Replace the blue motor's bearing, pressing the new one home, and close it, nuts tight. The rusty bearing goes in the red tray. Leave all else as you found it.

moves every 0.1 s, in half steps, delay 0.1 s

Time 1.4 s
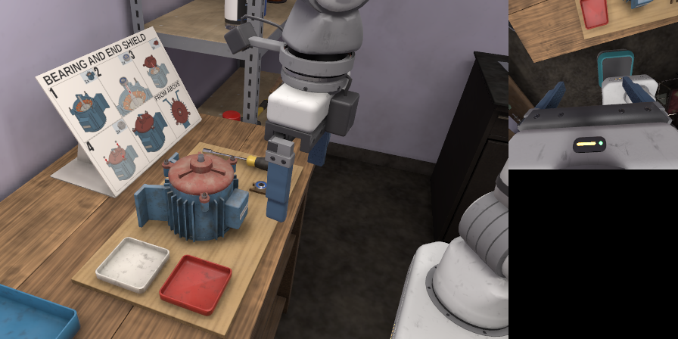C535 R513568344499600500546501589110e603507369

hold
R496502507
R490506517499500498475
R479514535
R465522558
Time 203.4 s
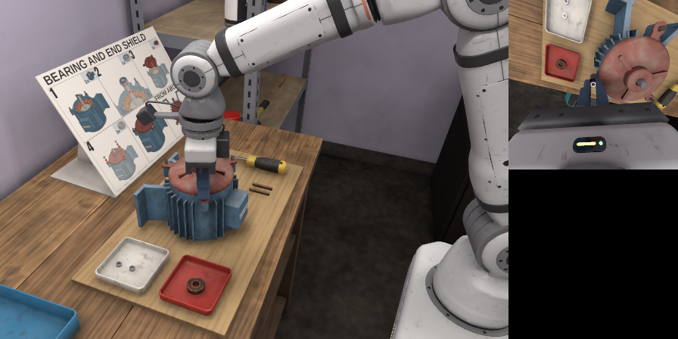C535 R480612392500600500506500600009e563516377

R500500500500622500500
R500500500500622500500
R500500500502622499500
R500500500502622499500
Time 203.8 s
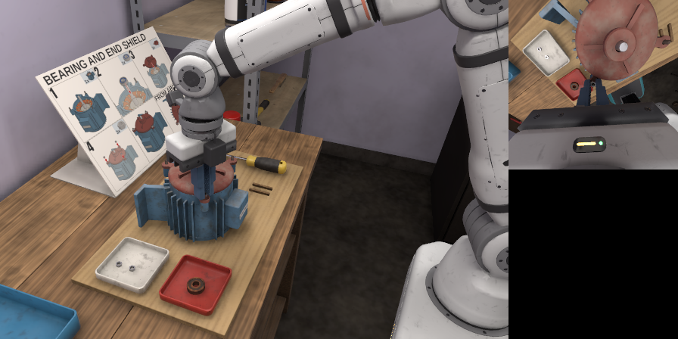C535 R480612392500600500581500559009e563517377

R500500500502622499500
R500500500500622500500
R500500500502622501500
R499500498502622499500
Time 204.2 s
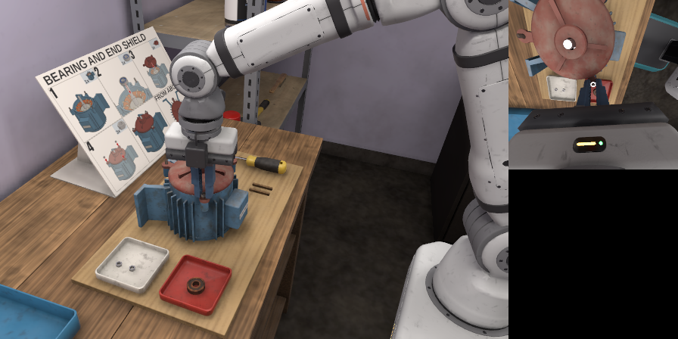C535 R480612392500600500597500476009e563517377

R500500500502622499500
R500500500500622500500
R500500500501616502500
R500500500502588499500
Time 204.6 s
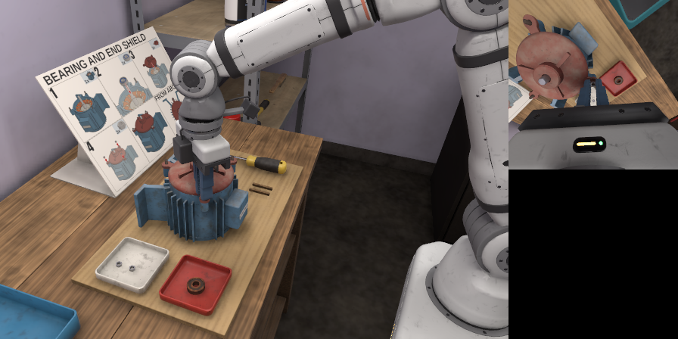C535 R480612392500600500543500410009e563517377

R500500500502554499510
R500500500500524500505
R500500500500508500500
hold
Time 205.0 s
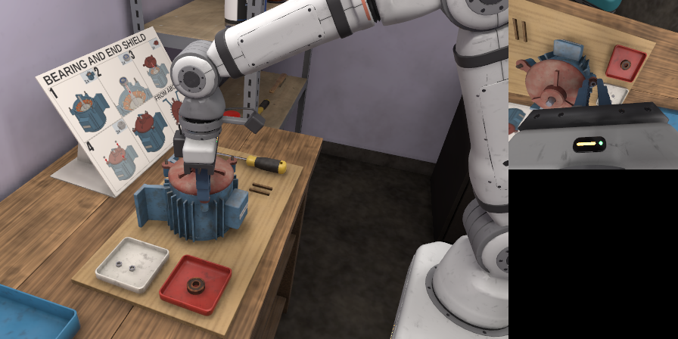C535 R480612392500600500499500400019e563517377

R500500500500494500500
R500500500500470500500
R500500500500440500500
R500500500498410501500
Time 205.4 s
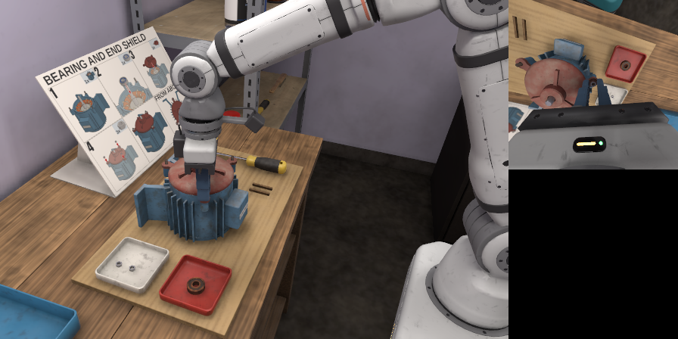C535 R480612392500600500507500400014e563517377

R500500500498390501500
R500500500498380501500
R499500498500378500500
R500500500500378500500
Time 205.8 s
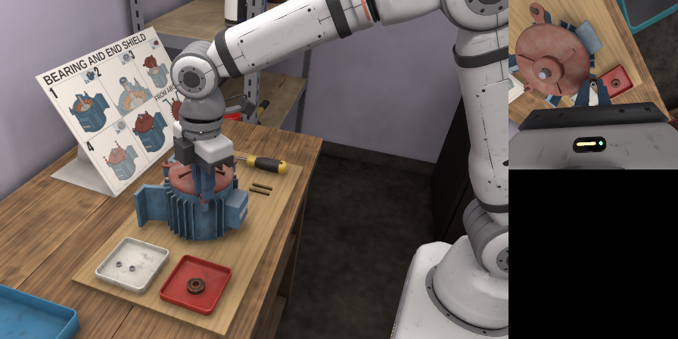C535 R480612392500600500572500431014e563517377

R500498500498378501500
R500498500498378501500
R500500500498378501500
R502500499500378500500
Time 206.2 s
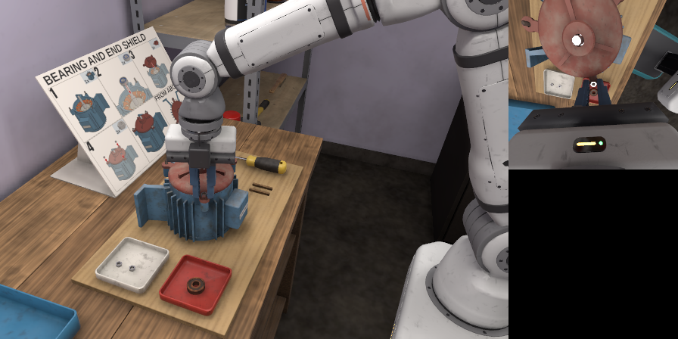C535 R480612392500600500599500512014e563517377

R500500500500378500500
R500500500498378501500
R500500500498378499500
R501500502500378500500
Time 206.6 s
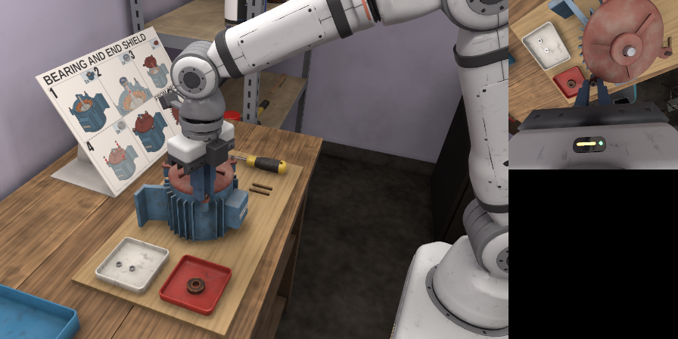C535 R480612392500600500554500584014e563517377

R500498500500378500500
R502498499500378500500
R500500500498378501500
R500500500498378501500
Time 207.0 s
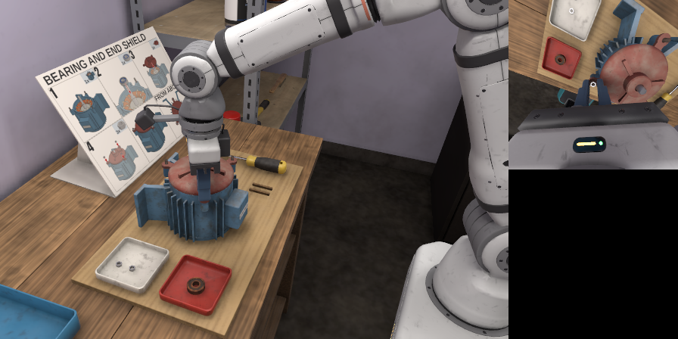C535 R480612392500600500470500595014e563517377

R500500500500378500500
R500500500500378500500
R500500500498378501500
R500500500498378501500
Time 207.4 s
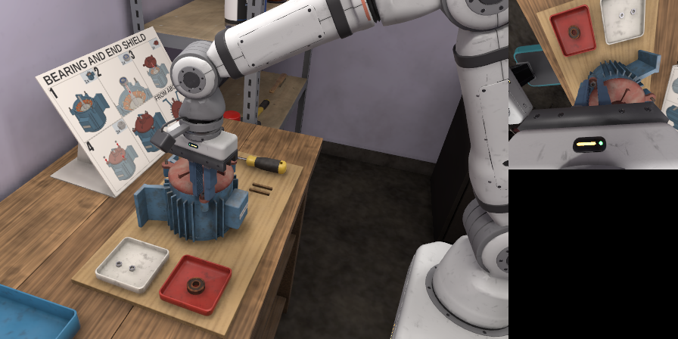C535 R480612392500600500407500537014e563517377

R500498500500384500500
R502498499500414500500
R500500500500448500486
R500500500500476500500
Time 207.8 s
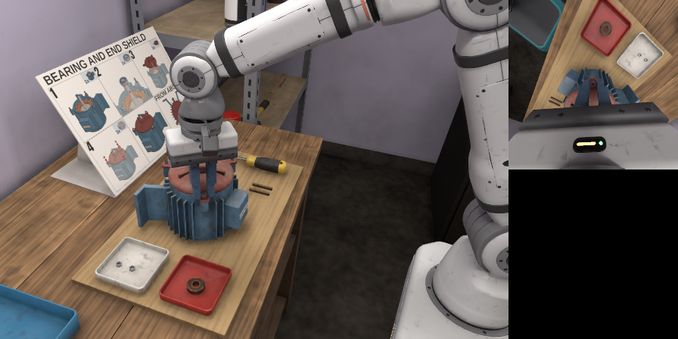C535 R480612392500600500408500461014e563517377

R500500500500490500500
hold
hold
hold
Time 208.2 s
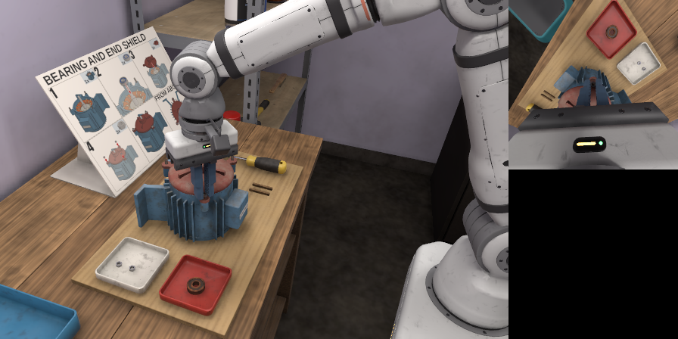C535 R480612392500600500413500451009e563517377

hold
R500500500500530500500
R500500500500562500500
R500500500500592500500
R500500500502610499500
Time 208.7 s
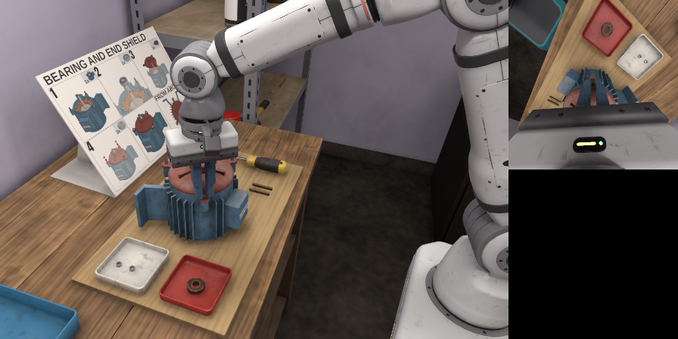C535 R480612392500600500405500470009e563517377

R500500500502620499500
R500500500502622499500
R500500500502622499500
R500500500502622499500
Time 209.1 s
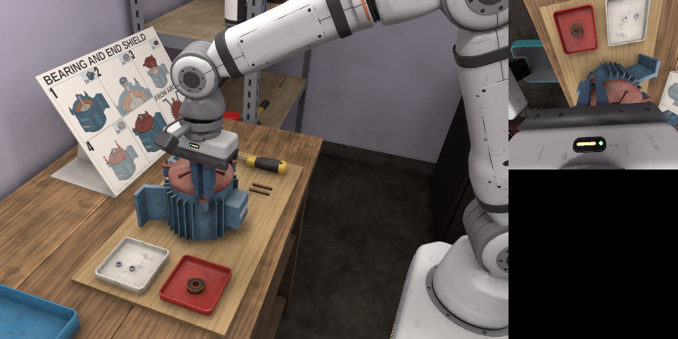C535 R480612392500600500414500550009e563517377

R500500500500622500500
R500500500500622500500
R500500500502622499500
R500500500502622499500
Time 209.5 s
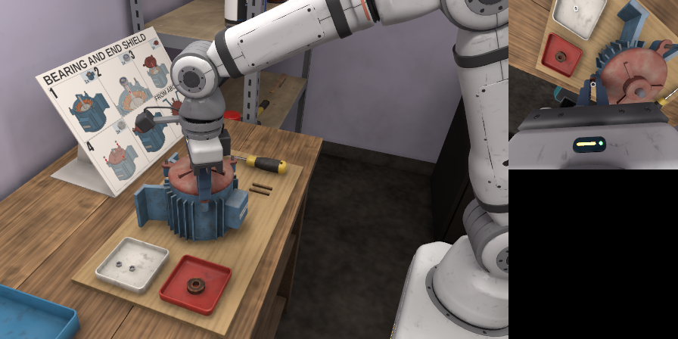C535 R480612392500600500484500599009e563517377

R500500500502622499500
R500500500502622499500
R500500500502622499500
R500500500502622501500
